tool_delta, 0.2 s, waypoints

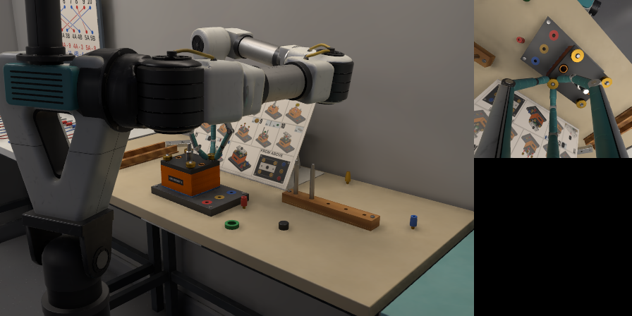R -70 419 1327, 0 100 1, -83 -1 56, 20, tips 0 -16 199, 15 8 199, -15 9 199. Base. Camera 532, 0 31 95, 100 1 0

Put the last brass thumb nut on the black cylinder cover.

R499501498500501458502t500499500i501501500m498501500 B500500500
